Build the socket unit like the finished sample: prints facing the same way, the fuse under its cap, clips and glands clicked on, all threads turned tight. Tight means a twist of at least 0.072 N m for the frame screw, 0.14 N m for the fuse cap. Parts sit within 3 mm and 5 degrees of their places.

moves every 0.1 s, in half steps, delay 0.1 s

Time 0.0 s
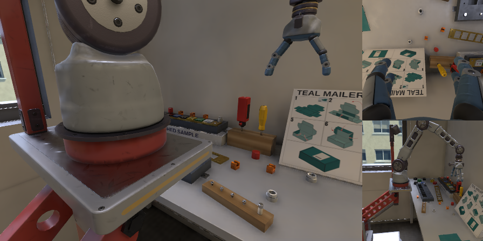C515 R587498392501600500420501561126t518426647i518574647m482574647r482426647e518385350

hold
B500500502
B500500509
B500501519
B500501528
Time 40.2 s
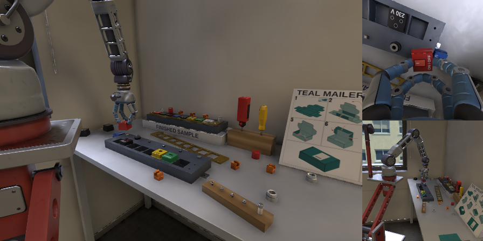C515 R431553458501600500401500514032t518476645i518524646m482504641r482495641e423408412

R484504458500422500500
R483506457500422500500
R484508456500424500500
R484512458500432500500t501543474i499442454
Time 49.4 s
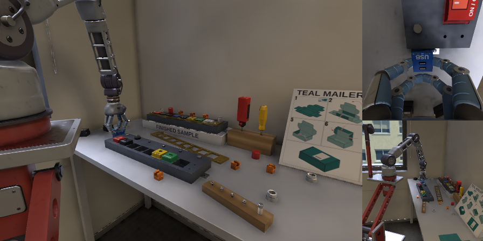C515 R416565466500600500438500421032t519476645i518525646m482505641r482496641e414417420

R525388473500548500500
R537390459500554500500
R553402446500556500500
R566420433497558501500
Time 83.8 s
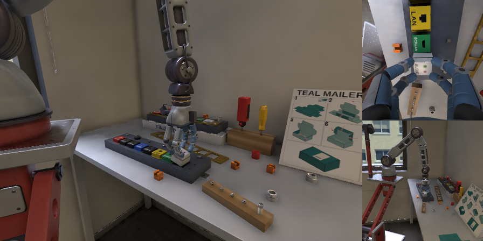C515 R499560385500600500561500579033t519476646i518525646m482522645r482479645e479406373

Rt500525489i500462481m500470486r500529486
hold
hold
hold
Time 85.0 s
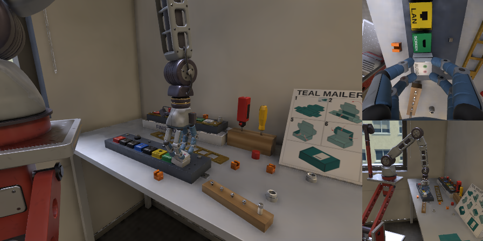C515 R499561385501600500561500580033t519476646i518525646m482522645r482479645e479407374

R500512500t500525490
R500516500i500462481
R498518499
R499498502t500526489i500462482m500467483r500533483
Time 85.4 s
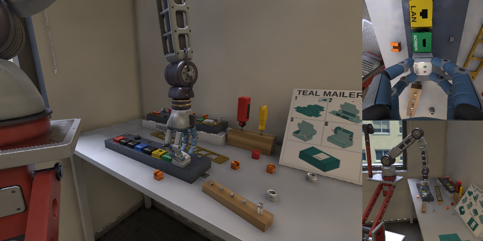C515 R500562385501600500561499580033t519476646i518525645m482522645r482479645e480408374

R497498501
hold
hold
hold
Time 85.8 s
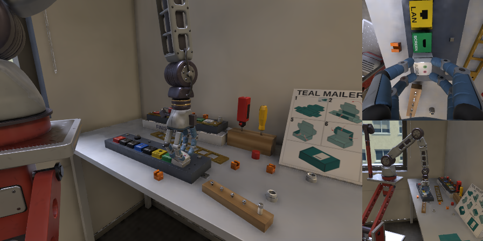C515 R499562385501600500560499580033t519476646i518525645m482522645r482479645e480408374

hold
R500498500
R499498502
R499496502
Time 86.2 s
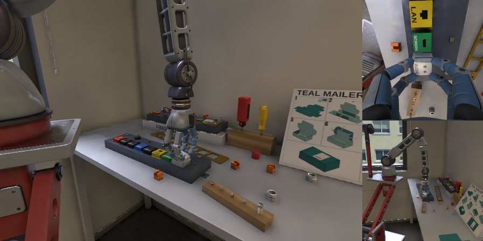C515 R499562385501600500561500580033t519476646i518525645m482522645r482479645e479407374

R499494502
R499494502
R499496502
hold
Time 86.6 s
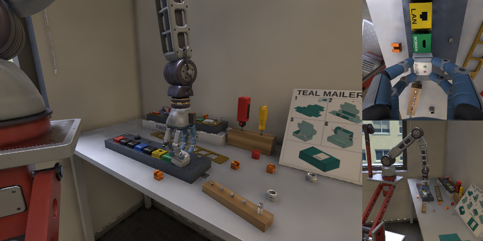C515 R499561385501600499561500580033t519476646i518525645m482522645r482479645e479407374

R500498500
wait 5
R501500498
R503502495501500498500
R502506494
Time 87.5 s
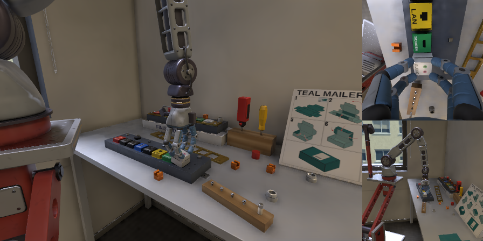C515 R499561385502600500561499580033t519476646i518525645m482522645r482479645e479406373

R501508496
R499510497
R498510499
R498510499
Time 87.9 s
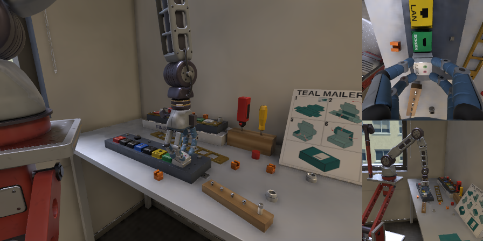C515 R500562385502600500560498580033t519476646i518525645m482522645r482479645e480408373

R498514499
R498516499
R500500500t500527488i500460481m500465482
hold
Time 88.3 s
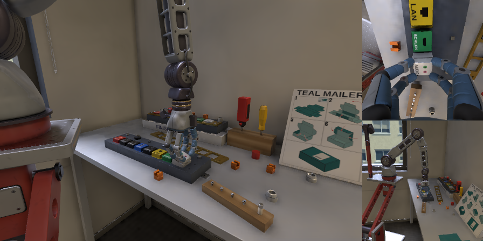C515 R500562384502600500561499580033t519476645i518525646m482522645r482479645e480408373

R498502499r500534482
hold
hold
hold
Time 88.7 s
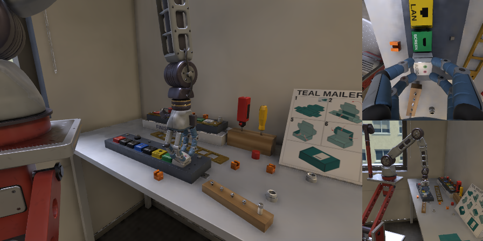C515 R500562384502600500560499580033t519476645i518525646m482522645r482479645e480408373

R497498501
R498496503
R498496503
R498494503
R498494503
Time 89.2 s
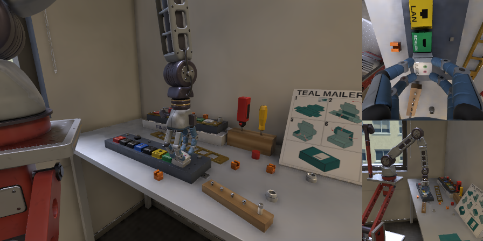C515 R499562385502600500560499580033t519476645i518525646m482522645r482479645e479407374

R498494503
hold
hold
hold
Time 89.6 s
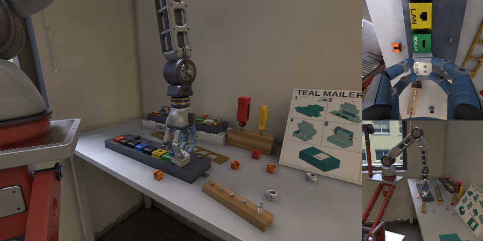C515 R499561385502600500561499580033t519476645i518525646m482522645r482479645e479406374

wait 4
R501500498504500498500
R501502496506498494500
R504502491507498493500
R504504491504500493500
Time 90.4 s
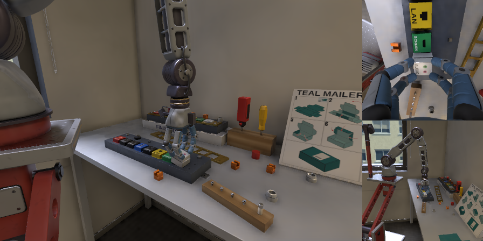C515 R499561385504600503560495580033t519476645i518525646m482522645r482479645e479406372

R503508495
R501510498
R501510498
R501510498
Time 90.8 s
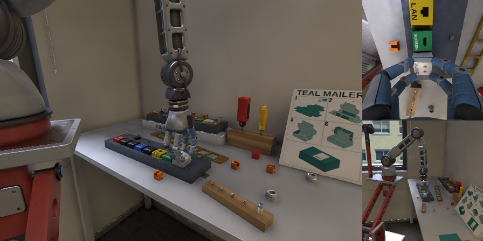C515 R500562384506600504560493580033t519476645i518525646m482522645r482479645e480407372

R501514498
R499518497
R500500500500500500500i500459479m500464481r500534482
hold
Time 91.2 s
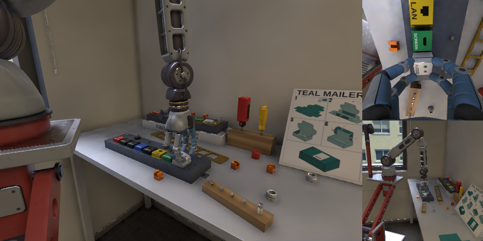C515 R500562384506600504560493580033t519477645i518526646m482522645r482480645e480407372

hold
hold
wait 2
R500500500
R499498502
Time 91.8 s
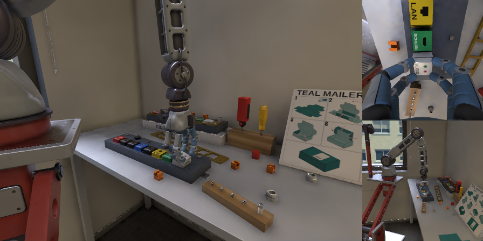C515 R500562384506600504560493580033t519477645i518526646m482522645r482479645e480407372

R498496503
R497494505
R497494505
R498494506
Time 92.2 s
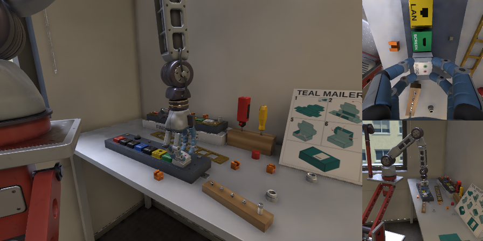C515 R499561385506600504560493580033t519477645i518526646m482522645r482479645e479406373

R499496504
hold
hold
hold
